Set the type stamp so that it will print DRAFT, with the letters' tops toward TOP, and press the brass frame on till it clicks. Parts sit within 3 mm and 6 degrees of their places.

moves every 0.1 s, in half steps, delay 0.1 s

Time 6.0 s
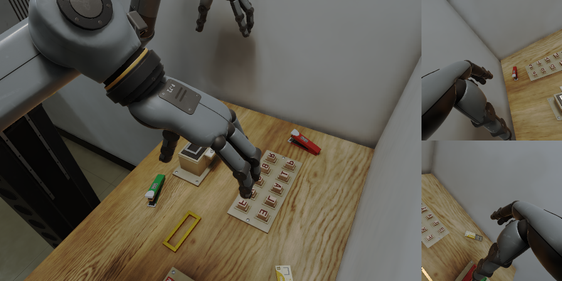C545 R497576309501600500596499473096t517487622i529606624m506607625r482607621e406547255 L504580418499600500404499527096t517513622i529394623m506393625r482393621e432602443

hold
Rm500498500
Rm500481499r501490501
Rm500456486r504458495
Ri500499500m500445464r505437468
Rm500458457r504448448
Rm500481469r501476454
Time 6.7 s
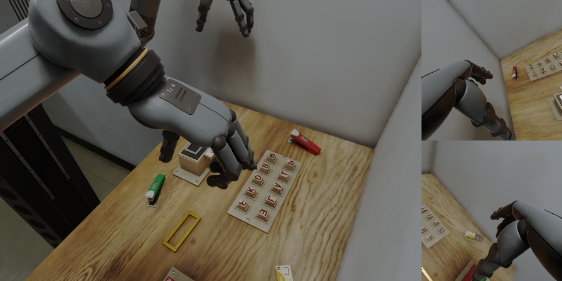C545 R497576309501600500596499473076t517487622i529605624m506554601r487551604e406547255 L504580418499600500404499527096t517513622i529394623m506393625r482393621e432602443

Rr500496476
Rm500498493r500500492
Rm500500495
B496500506
B486500521
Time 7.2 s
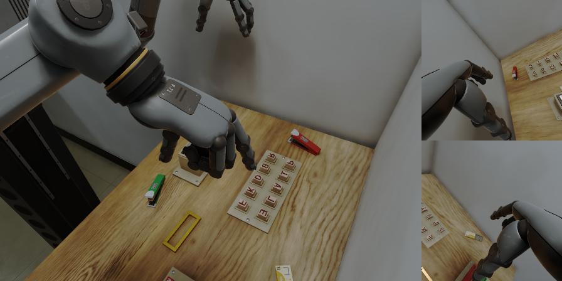C545 R497576309501600500596499473071t517487622i529605624m506544576r487540567e406547255 L504580418499600500404499527096t517513622i529394623m506393625r482393621e432602443

R497498503 B474499540
L491496509 B468498550
B469499547
B478499531
L506502492 B491500512
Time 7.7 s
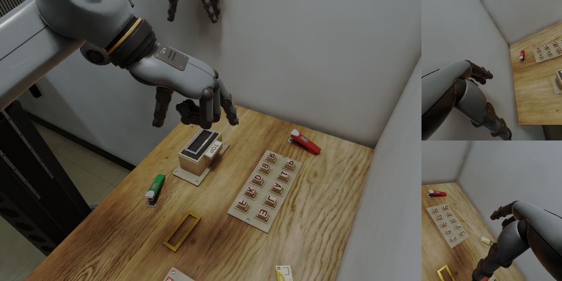C545 R490575333501600499599498488071t517487622i529605624m506544575r487540567e411547264 L481579442500600499401500511096t517513622i529394623m506393625r482393621e407602453

R513508488
hold
hold
hold
L491496505
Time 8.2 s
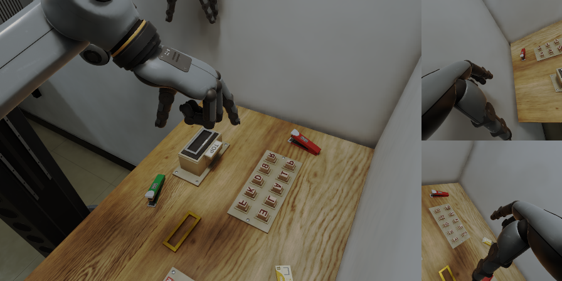C545 R493576331500600500599500488071t517487622i529605624m506544575r487540567e411547264 L483580440499600500401499512096t517513622i529394623m506393625r482393621e407602453

hold
hold
hold
hold
R497500503 L497500503
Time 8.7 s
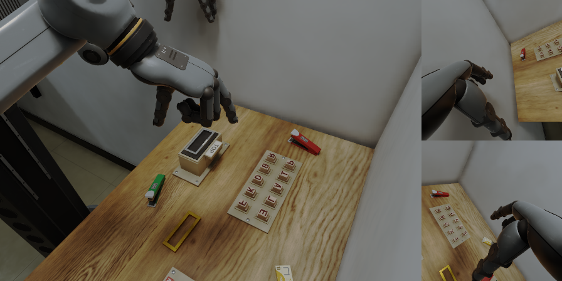C545 R492576331501600500599499488071t517487622i529605624m506544575r487540567e410547264 L483580440499600500401499512096t517513622i529394623m506393625r482393621e407602453

R496508501e500512500 L496510501e500512500
R500526500e500528500 L500528500e500528500
R502544499e500540500 L502542499e498540501
R502552499e498544501 L502550499e492544500
R500548500e498544501 L500548500e494544500
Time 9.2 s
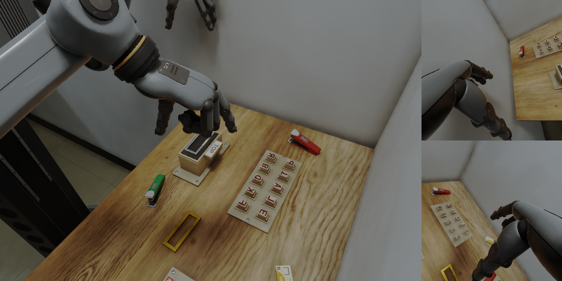C545 R492583331501600500599499488071t517487622i529605624m506544575r487540567e411552264 L483587440499600500401499512096t517513622i529394623m506393625r482393621e406607453

R498542501e500542500 L498544501e498542499
R498538501e500542500 L498538501e502540499
R500530500e502536499 L500528500e513538501
Re502520499 L502514499e513522501
hold
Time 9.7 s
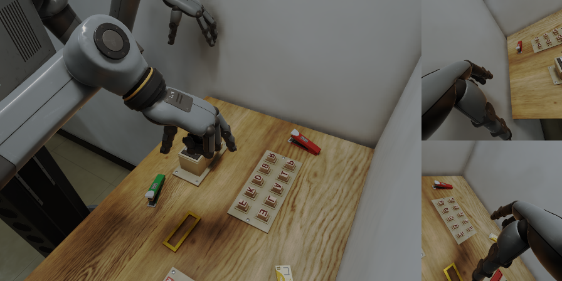C545 R492594331501600500599499488071t517487622i529605624m506544575r487540567e410564264 L482597440499600500401499512096t517513622i529394623m506393625r482393621e406619453

hold
hold
hold
R501510516500510500500t500503501i499492502 L500500500
R502520535500522500500t500508502i499487502
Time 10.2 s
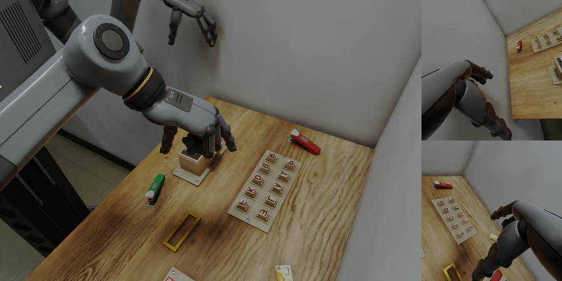C545 R492593332501600500599499487071t517487622i529605624m506544575r487540567e411564264 L482597440499600500401500512096t517513622i529394623m506393625r482393621e407620453

R502530556500534500500t500512502i499485501
R500538573500544500500t500511501i499489500
R501540581498548501500t500511500i499490500
R501540581498548501500t500509500i499489500e578524590
R498540580500548500500t500510500i499489500e572494585
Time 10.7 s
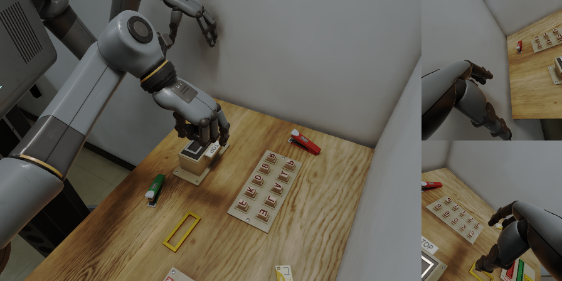C545 R492603350500600500588500452045t517503624i527585625m506544575r487540567e427574280 L483597440499600500401499512096t517513622i529394623m506393625r482393621e407620453

R499538575500546500500t500510500i499489500e566480583
R501530560500538500500t500509500i499490500e551474569
R500522544500528500500t500508500i500494500e537470548
R500512523502514501500t500508500i500496500e519480524
R500504506502504501500t500509500e506492507
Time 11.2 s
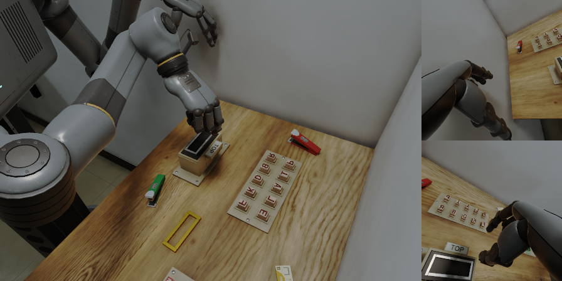C545 R493611366500600500566500425023t517517624i526570625m506544575r487540567e444569300 L483597441499600500401499512096t517513622i529394623m506393625r482393621e407620453

Rt500510498i499487496m500500499r500500499e499498498
Rt500501500i500499500m500499500
Rt500501500
hold
R505506496i500503500r500500501
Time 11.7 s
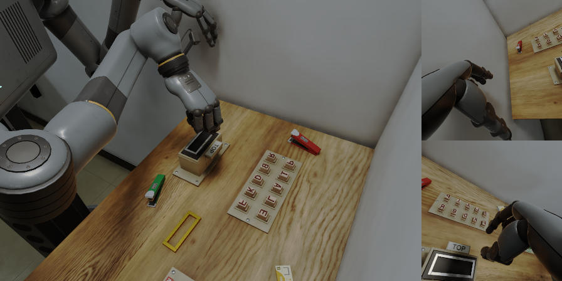C545 R492611366500600500565500424015t517523624i525567625m506543575r487540566e444569300 L482597440499600500401500512096t517513622i529394623m506393625r482393621e407620453

R514516492499500498500e503484495
R530534487499500496500m500501500e509462495
R546550480497500497500e508470500
R557562475497500497500e504494505
R563568473498500494500e500512508
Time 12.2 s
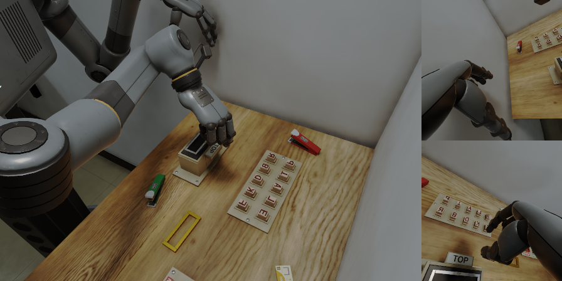C545 R501620363502600498565498424016t517524624i526569625m506544575r487540567e445564300 L482597440499600500401500512096t517513622i529394623m506393625r482393621e407619453

R563570473498500494500e499518511
R561568474498500494500e501522518
R552558477498500494500e499528517
R535540486e495528512 L500500500
R519522493499500496500
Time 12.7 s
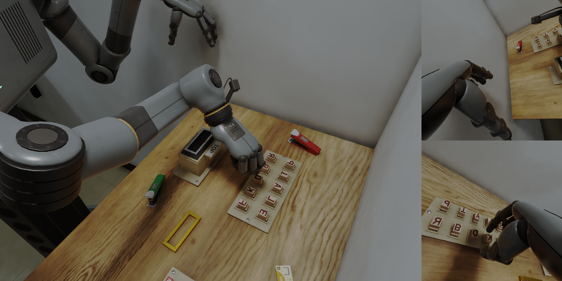C545 R516637355506600496565493424016t517524624i526569625m506544575r487540567e446569304 L483597440499600500401499512096t517513622i529394623m506393625r482393621e407620453

hold
R500502500
hold
hold
R511506501
R521514502
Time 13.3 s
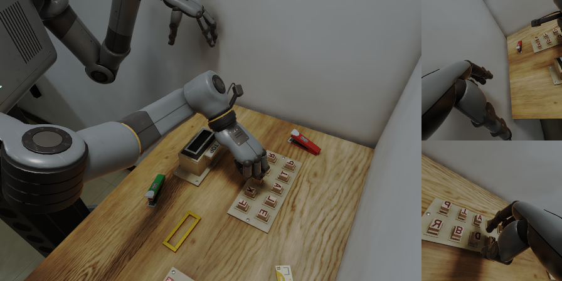C545 R518639355507600496565492424016t517524624i526569625m506544575r487540567e445571305 L483597440499600500401499512096t517513622i529394623m506393625r482393621e407619453

R524522504
R521524502
R511522501502498499500
R504518499t500504500i500498500
R500512500500500500500t500506500i500496500
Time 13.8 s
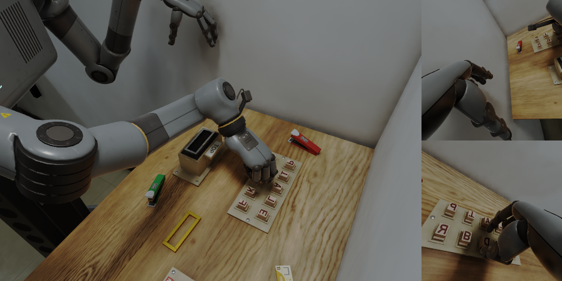C545 R523645356507600496565493425016t517524624i526569625m506544575r487540567e446574310 L483597440499600500401499512096t517513622i529394623m506393625r482393621e407619453

R498506501i500496500
R498504501t500505500i500495500
Rt500505500i500495500
Rt500500499i500495500
Rt500502499i500499499
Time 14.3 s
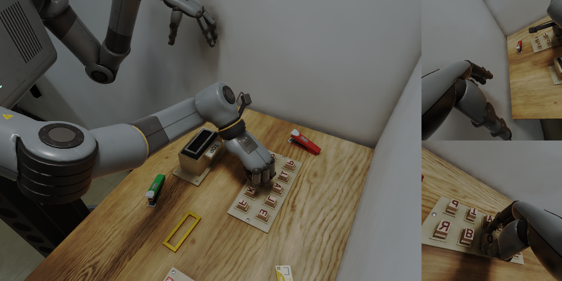C545 R523646356507600496565493425007t517530624i525563625m506544575r487540567e446574311 L482597440499600500401499512096t517513622i529394623m506393625r482393621e407619453

R500496500t501507498i500495498m500500499r500500499
R500488500t501513497i499491497m500500497r500500497
R494476502t501514496i499488496
R487466504501500502500m500500497r500500497
R472454510503500503500i499488496m500500497r500500497e502478479
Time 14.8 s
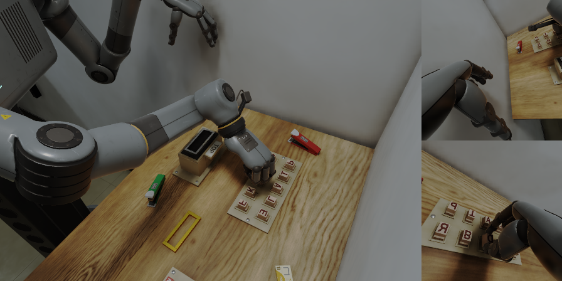C545 R523644356507600496565493425005t516532623i525562625m506544573r487540565e446573309 L483597440499600500401499512096t517513622i529394623m506393625r482393621e407619453

R457446517504500505500t503511497m500500497r500500497e501474475
R438446524505500509500m500500497r500500497e499480475
R423448530505500511500e495488476
R418452532505500511500m500500497r500500497e495494483
R418458532505500511500e497496488
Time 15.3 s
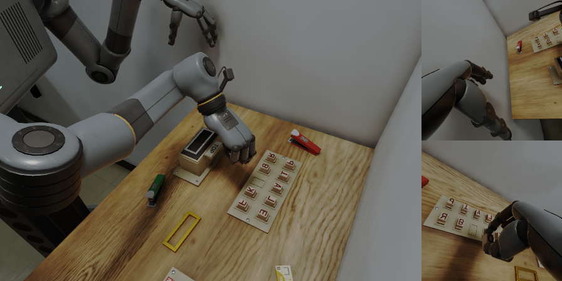C545 R507629362501600501566500425004t516532623i525562625m506544568r487540560e445568302 L483597440499600499401499512096t517513622i529394623m506393625r482393621e407619453

R422470531e500492494
R427482527502500506500t504512497m500500497r500501498e506478500
R438492524e509470504
R451498518e510472507
R467502514m500501499r500502499e509478508
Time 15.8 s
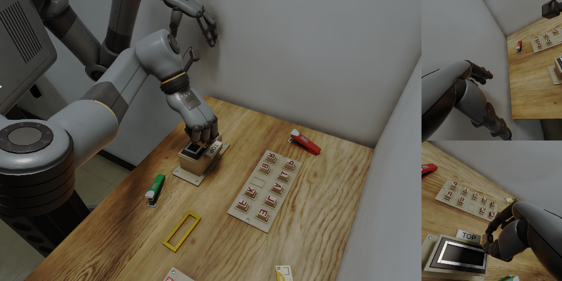C545 R489623369496600503566505425004t516532623i525562625m506544564r487541557e446564301 L483597440499600500401499512096t517513622i529394623m506393625r482393621e407619453

R479502508e506484507
Re503490503
R498500501
hold
R498500501
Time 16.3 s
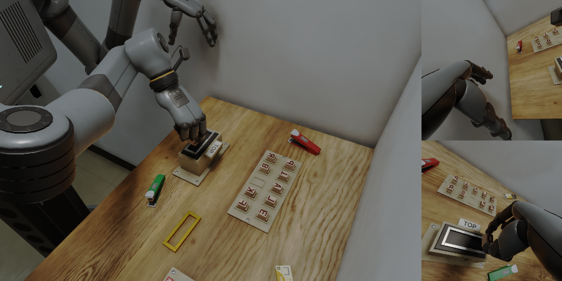C545 R484623371495600503566506425005t517532623i525562625m506545563r486543556e447560302 L483597440499600500401499512096t517513622i529394623m506393625r482393621e407619453

R498500501501500502500
R500508500501502504500
R502514501504502507500
R501516504504502507500
R501516502504502507500
R500516500
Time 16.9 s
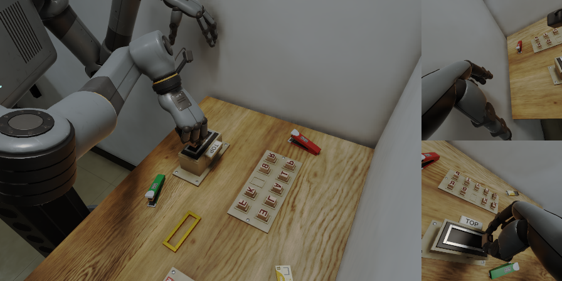C545 R484626372491599506564510424005t517532623i525562625m506545563r486543556e447562302 L483597440499600500401499512096t517513622i529394623m506393625r482393621e407619453

R501516498
R501510498
R503504497499500496500
R500506500491500484500
R490508503485500475500
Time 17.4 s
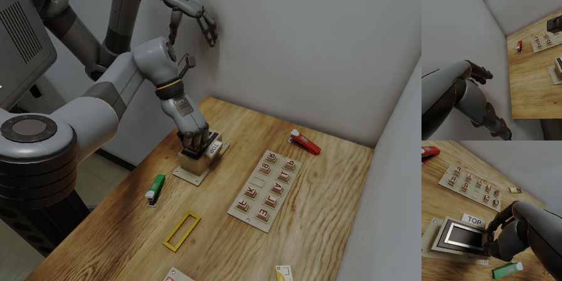C545 R484629371490599506564511424005t517532623i525562625m506545563r486543556e446563302 L483597440499600500401499512096t517513622i529394623m506393625r482393621e407619453

R490506501488500481500
R492502500492500488500
hold
hold
Rt503510497i499490496
